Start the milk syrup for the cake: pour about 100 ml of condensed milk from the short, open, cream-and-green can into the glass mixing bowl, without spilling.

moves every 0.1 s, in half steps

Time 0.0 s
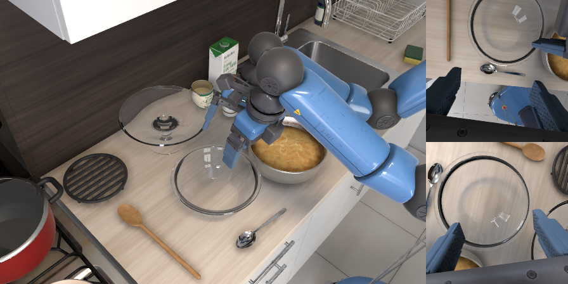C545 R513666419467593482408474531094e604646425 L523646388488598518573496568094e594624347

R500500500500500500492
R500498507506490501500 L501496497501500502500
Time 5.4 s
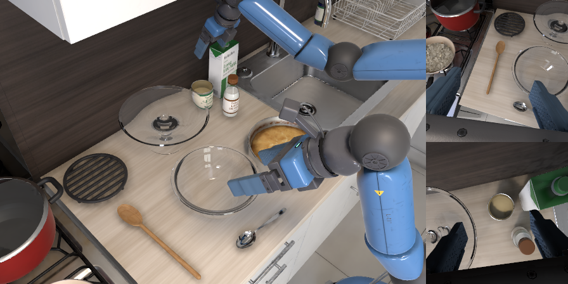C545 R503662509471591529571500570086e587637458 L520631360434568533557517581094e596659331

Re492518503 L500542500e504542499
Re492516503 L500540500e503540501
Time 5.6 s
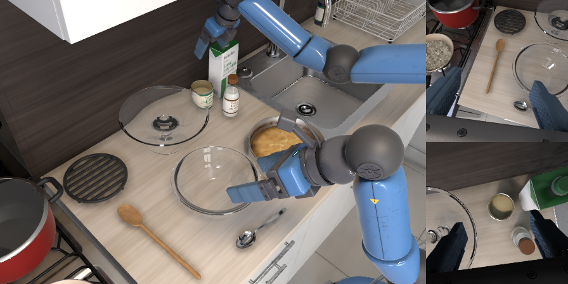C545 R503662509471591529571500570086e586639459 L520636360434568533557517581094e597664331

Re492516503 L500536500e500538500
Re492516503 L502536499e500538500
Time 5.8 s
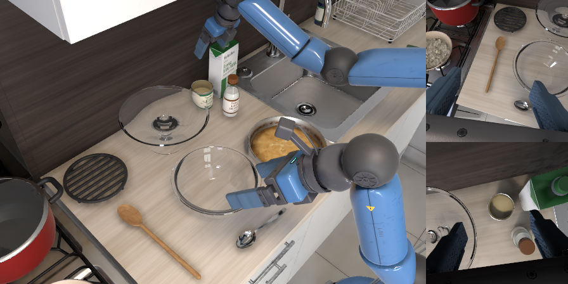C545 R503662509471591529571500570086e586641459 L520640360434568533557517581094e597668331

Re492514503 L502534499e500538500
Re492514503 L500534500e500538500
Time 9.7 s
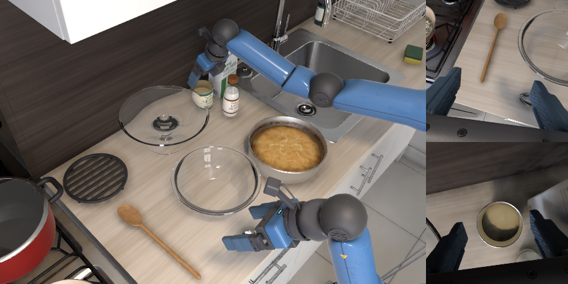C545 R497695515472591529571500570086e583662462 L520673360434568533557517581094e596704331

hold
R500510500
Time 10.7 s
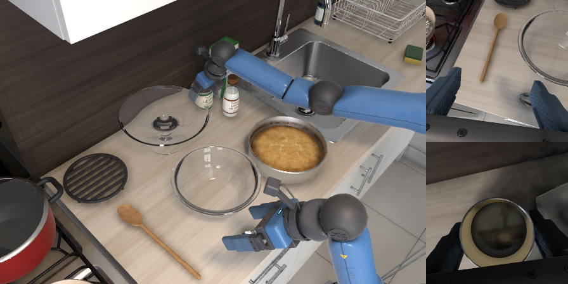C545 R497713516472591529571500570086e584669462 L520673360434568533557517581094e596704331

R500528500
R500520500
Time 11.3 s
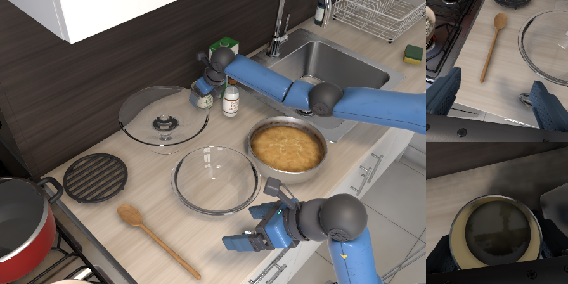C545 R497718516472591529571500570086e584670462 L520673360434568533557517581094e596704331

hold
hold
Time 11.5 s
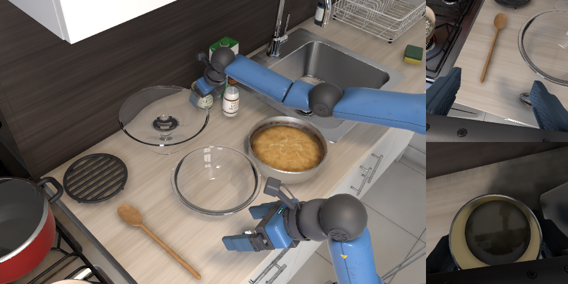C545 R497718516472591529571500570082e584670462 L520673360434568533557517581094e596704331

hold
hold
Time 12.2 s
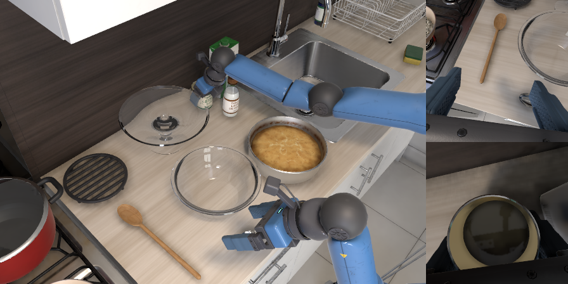C545 R497717516472592529571500570078e584669462 L520672360434568533557517581094e596702331

R500452500e500458500 L502456499e501460502
R503444498e500458500 L504448499e497454502
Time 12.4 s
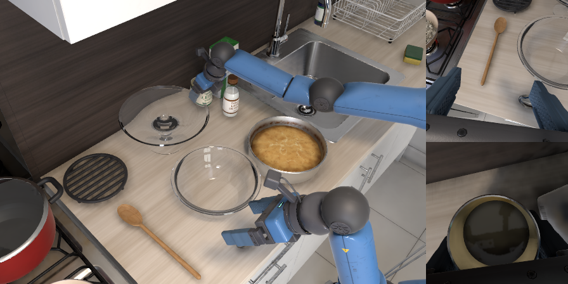C545 R497712516472591529571500570078e584664462 L519668360434568533557517581094e595698331

R503444498e500458500 L503450498e497454502
R500450500e500458500 L502454499e498456501
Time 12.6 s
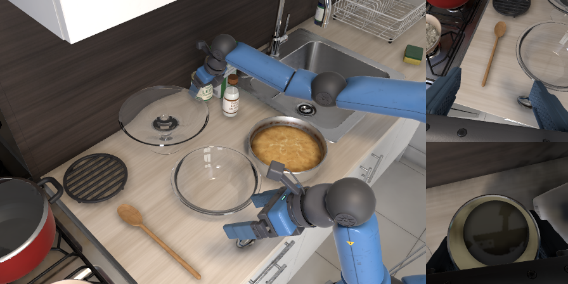C545 R497706515472591529571500570078e584660462 L520662360434568532557517581094e595692331

R500456500e500460500 L500458500e500460500
R500460500e500460500 L500460500e503462501
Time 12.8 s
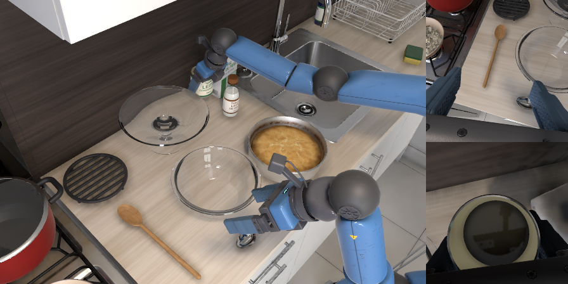C545 R497701516472591529571500570078e584655462 L520657360434568533557517581094e595688331

R500458500e500460500 L502460499e503462501
R502456499e500460500 L502458499e500462500
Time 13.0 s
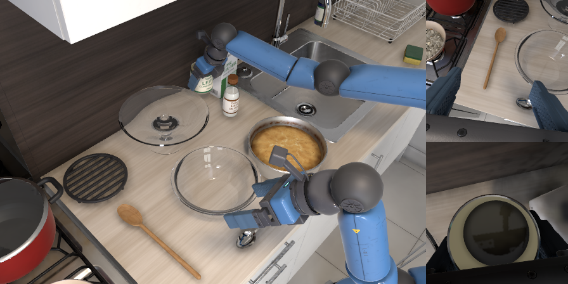C545 R497699516472591529571500570078e584650462 L520654360434568533557517581094e595683331

R502456499e500462500 L502458499e500462500
R502458499e500462500 L502462499e503464501
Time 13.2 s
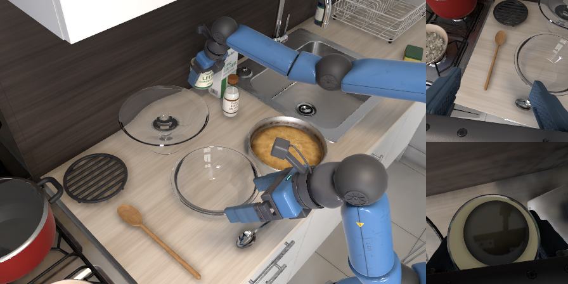C545 R497693516472591529571500570078e584646462 L520648360434568533557517581094e595679331

R502464499e500462500 L502468499e506466498
R502476499e502470499 L502478499e509476499
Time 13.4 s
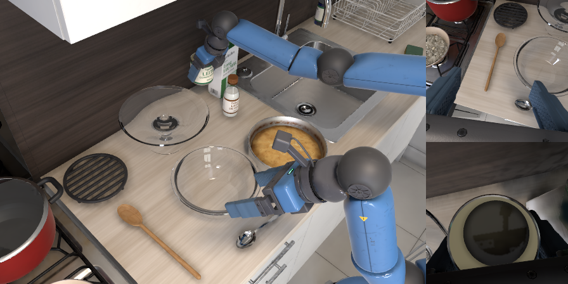C545 R497689516472591529571500570078e584642462 L520645360434568533557517581094e595675331

hold
hold
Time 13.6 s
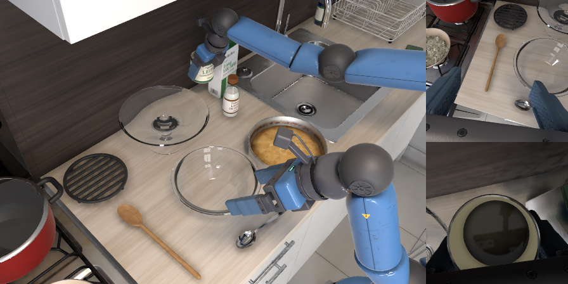C545 R497688516472591529571500570078e584640462 L520644360434568533557517581094e596674331

R500498500
hold
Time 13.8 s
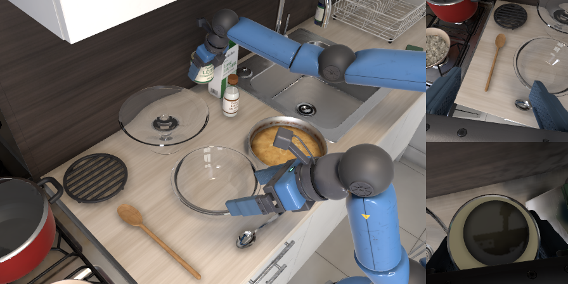C545 R497688516472591529571500570078e584640462 L520644360434568533557517581094e596674331

hold
R502486482
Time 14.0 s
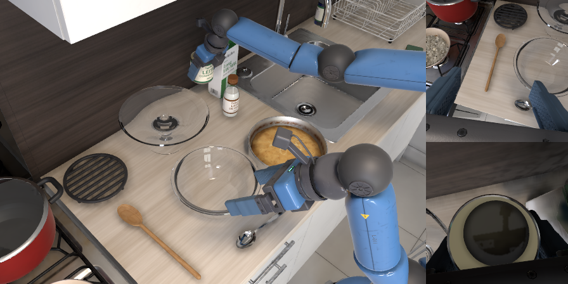C545 R497688516472591529571500570078e584640462 L520644360434568533557517581094e596674331

R504478461
R506478435 L502498499
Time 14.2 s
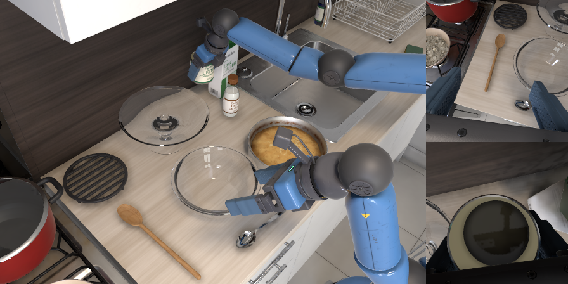C545 R497687513472591529571500570078e585645459 L520644360434568532557517581094e596674331

R506482413
R505484399500504500500
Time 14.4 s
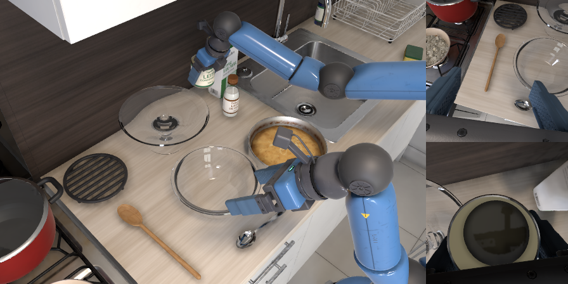C545 R498684503471591529571500570078e585651455 L520644360434568532557517581094e596674331

R505486392500506500500
R507490391500510500500
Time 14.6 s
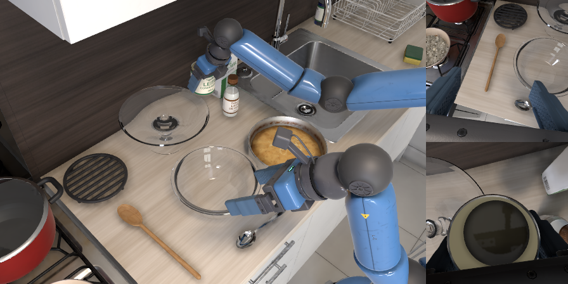C545 R498683491472591530573500568078e586657448 L520644360434568532557517581094e596674331

R507492391500514500500
R507492391500516500500
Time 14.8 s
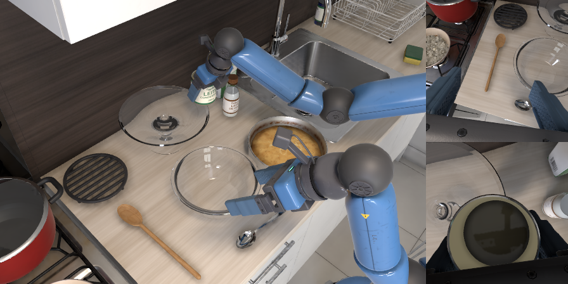C545 R499682479473591531576500564078e586661442 L520644360434568533557517581094e596674331

R507494391499518498500 L502498499
R506496389494520499500
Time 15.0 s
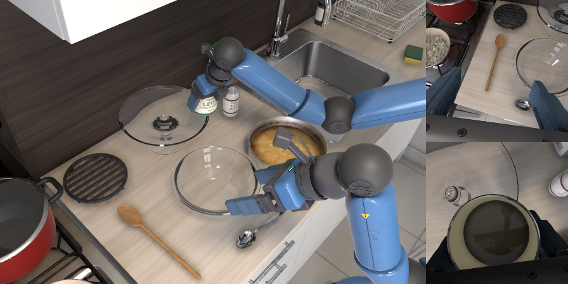C545 R500682467476591533581500559078e585662435 L520644360434568533557517581094e596674331

R507498388487520499500
R509500387480522502500
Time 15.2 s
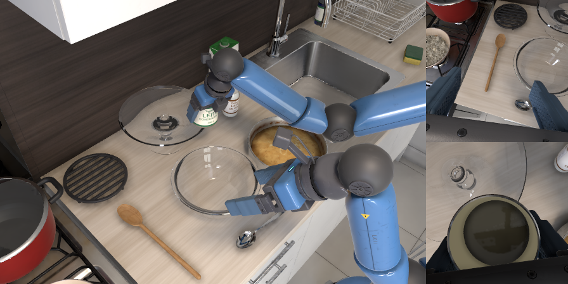C545 R500682455478593530585503553078e584663429 L520644360434568533557517581094e596674331

R509500387475522503500
R509502387472522505500
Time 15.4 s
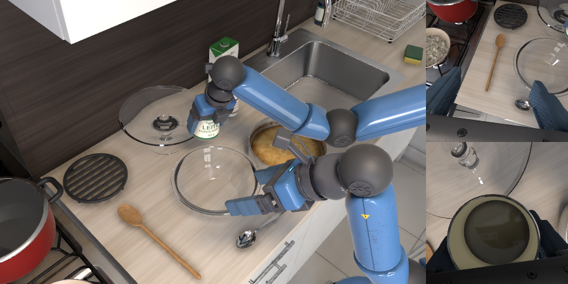C545 R501683442480595524589508544078e584663425 L520644360434568533557517581094e596674331

R508502385470520506500
R508506389469518507500
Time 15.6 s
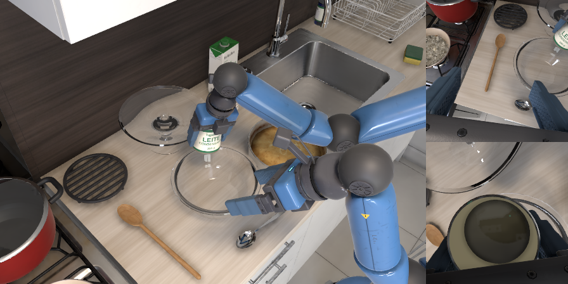C545 R502683429479597515592515536078e585664421 L520644360434568533557517581094e596674331

R507506395470516509500
R509508404470514509500
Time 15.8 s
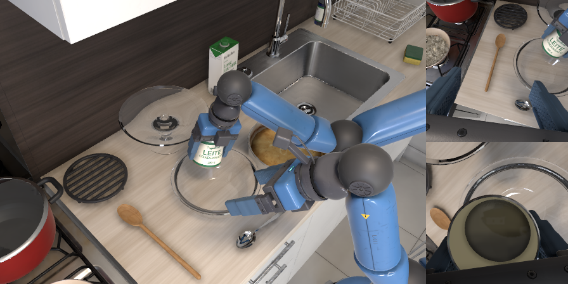C545 R503684418476597505594522528078e586666418 L520644360434568533557517581094e596674331

R508506414472512509500
R507506429475508510500
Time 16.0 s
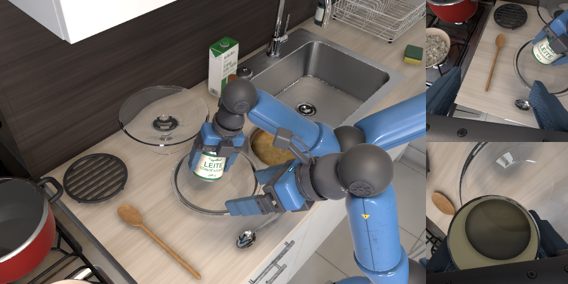C545 R503685408473596496594528521078e588669416 L520644360434568533557517581094e596674331

R504504446479504508500
R500500468480502506500
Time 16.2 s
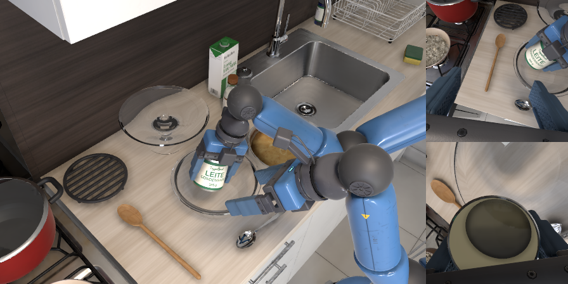C545 R504686402470595488593532516078e590671415 L520644360434568533557517581094e596674331

R499496488485500506500
R501496497487500506500
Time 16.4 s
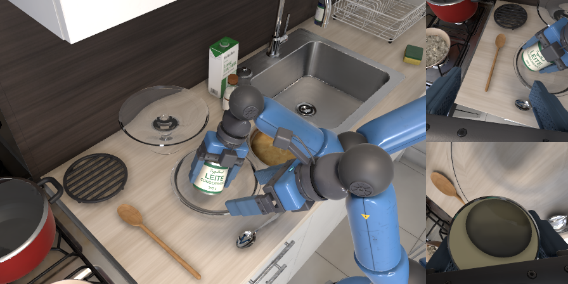C545 R504686400468593483593535514078e591673415 L520644360434568533557517581094e596674331

R502496499491500504500
hold
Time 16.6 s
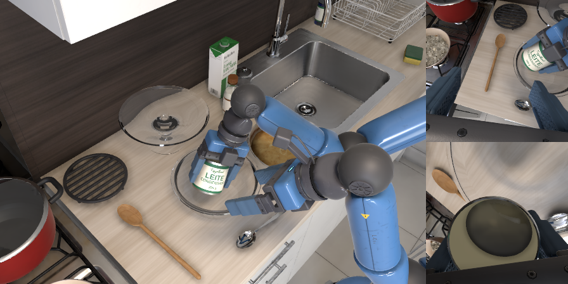C545 R504686400466592479592537513078e592674416 L520644360434568533557517581094e596674331

hold
hold
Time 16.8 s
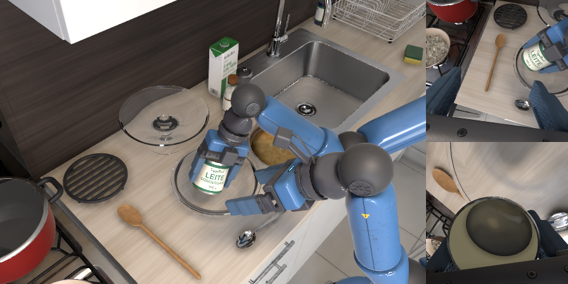C545 R504686400466592479592537513078e592674417 L520644360434568533557517581094e596674331

R499498498492500503500
R498496497485500506500
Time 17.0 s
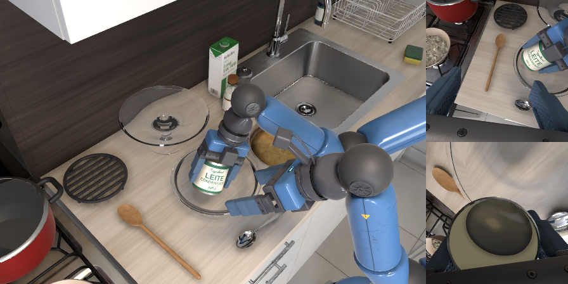C545 R503686399465591477592538512078e592674417 L520644360434568533557517581094e596674331

R499496498481500508500
R501496497484500509500
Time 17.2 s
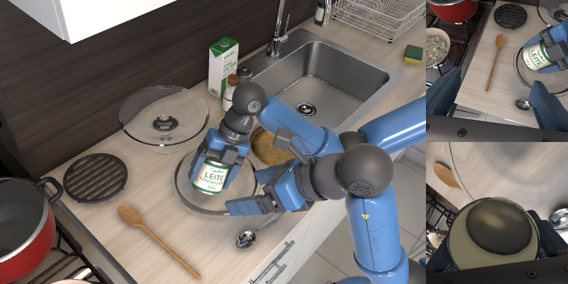C545 R503686399463588470591541509078e593676419 L520644360434568533557517581094e596674331

R501496497483500507500
R501494497483500507500
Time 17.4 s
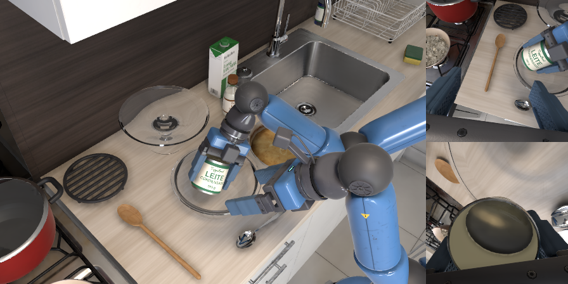C545 R503686399460585465589544506078e595677420 L520644360434568533557517581094e596674331

R501494497483500507500
R501496497485500506500
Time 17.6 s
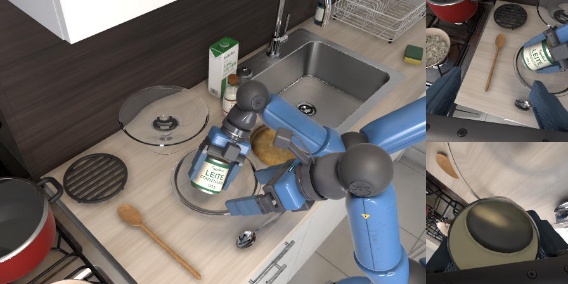C545 R503685398458581460588547503078e596679422 L520644360434568533557517581094e596674331

R500496500489500505500
R500496500491500504500
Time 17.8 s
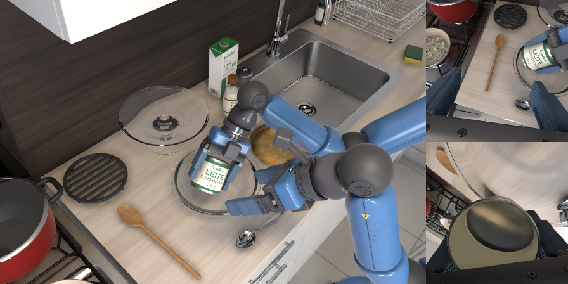C545 R503685398457579456588548501078e597680423 L520644360434568533557517581094e596674331

R503498501492500503500
R503498501495500503500
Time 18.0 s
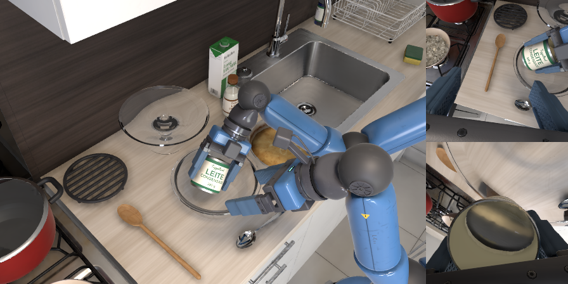C545 R503685398456577453587550499078e598680423 L520644360434568533557517581094e596674331

R502496499495500503500
R502496499494500502500
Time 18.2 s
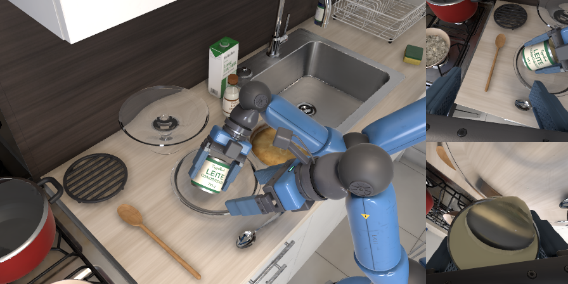C545 R503685398455575452586551498078e599681424 L520644360434568533557517581094e596674331

R501496502494500502500
R500496500494500502500
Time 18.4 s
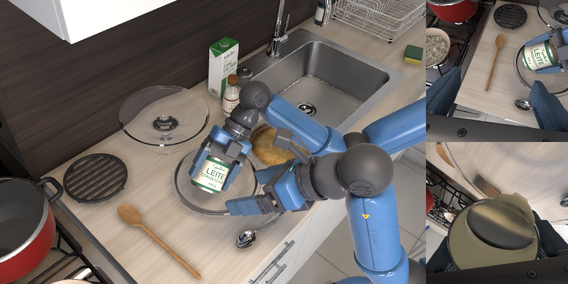C545 R503685398455574451586551497078e599681424 L520644360434568533557517581094e596674331

R502498499492500503500
R503498501493500505500
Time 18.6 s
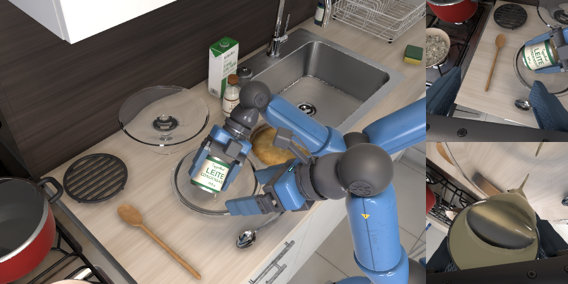C545 R503685398454573449586552496078e599682425 L520644360434568533557517581094e596674331

R503498501495500503500
R500496500494500502500
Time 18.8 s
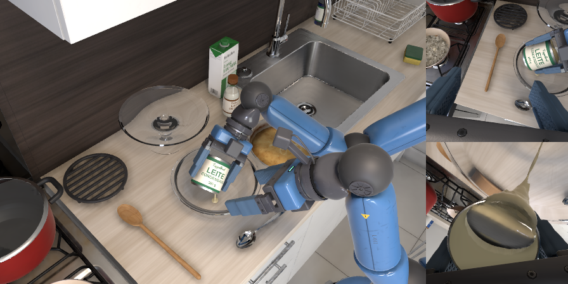C545 R503685398453570447585553495078e600683425 L520644360434568533557517581094e596674331

R500496500494500502500
R501498502494500502500
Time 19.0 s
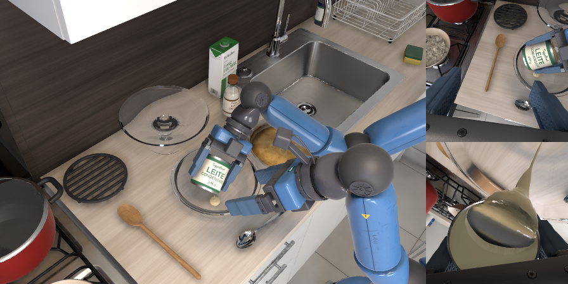C545 R503685398452569445585553493078e601683426 L520643360434568533557517581094e596674331

R503498501493500505500
R503496501493500505500
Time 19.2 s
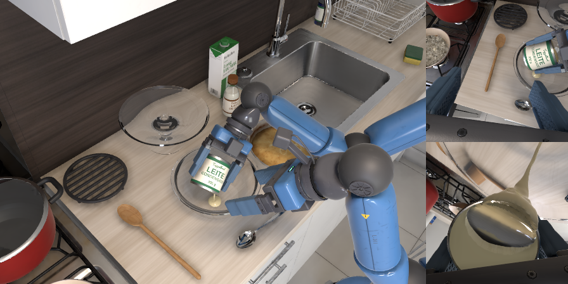C545 R503685398451567443584554492078e602684426 L520644360434568533557517581094e596674331

R503498501494500502500
R502498499494500502500
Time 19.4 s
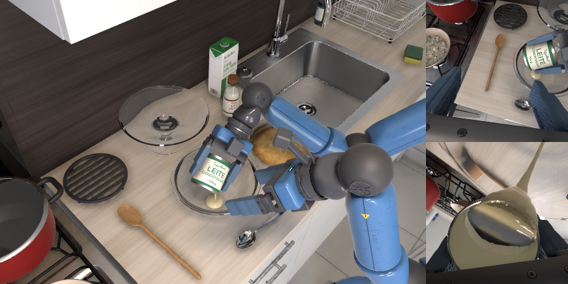C545 R503685398451565442583555491078e602684426 L520643360434568533557517581094e596674331

R500498500494500502500
R501498502494500502500
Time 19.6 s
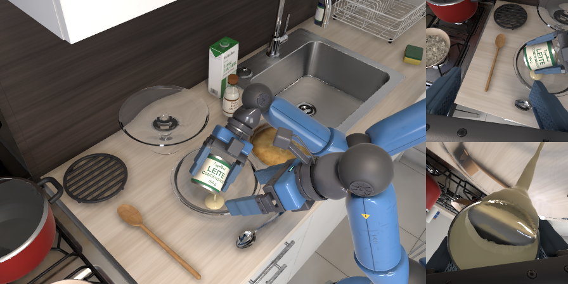C545 R503685398450563441583555489078e603685427 L520643360434568533557517581094e596674331

R503498501493500505500
R503498501493500505500
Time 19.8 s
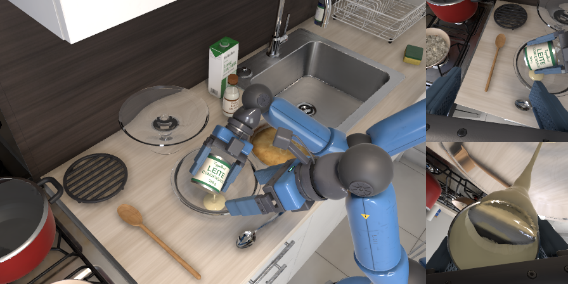C545 R503685398450561439582556488078e604685427 L520644360434568533557517581094e596674331

R501496502494500502500
R501494502494500502500
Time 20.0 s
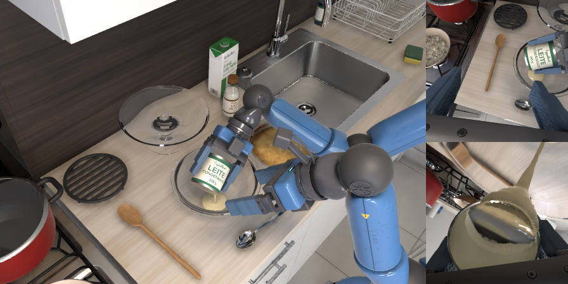C545 R503685399449559437582556486078e604686428 L520643360434568533557517581094e596674331

R502494499494500502500
R502494499494500502500
